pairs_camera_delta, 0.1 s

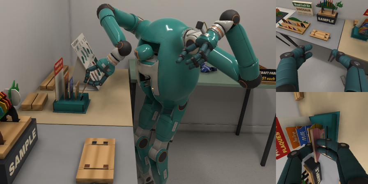R -230 -43 1163, -70 67 23, 71 65 28, 0, tips 0 -21 147, 12 -6 136, -12 -6 136. L 172 -110 879, -72 68 -10, -39 -29 87, 53, tips 0 36 145, 12 -34 147, -12 -34 146. Base. Camera 528, 7 -93 -37

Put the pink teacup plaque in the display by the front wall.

R: position x=-5 y=+8 z=+3 rotation rx=+0.4 ry=+0.3 rz=+0.7 thumb thumb_x=+0 thumb_y=+11 thumb_z=-3 index index_x=+0 index_y=-6 index_z=-4 middle middle_x=+0 middle_y=-6 middle_z=-4 | L: position x=+0 y=+0 z=+0 rotation rx=+0.1 ry=+0.1 rz=+0.0 grip=+1 thumb thumb_x=+0 thumb_y=+0 thumb_z=+0 index index_x=+0 index_y=+0 index_z=+0 middle middle_x=+0 middle_y=+0 middle_z=+0 | base forward=+0 left=+0 turn_left=+0.0
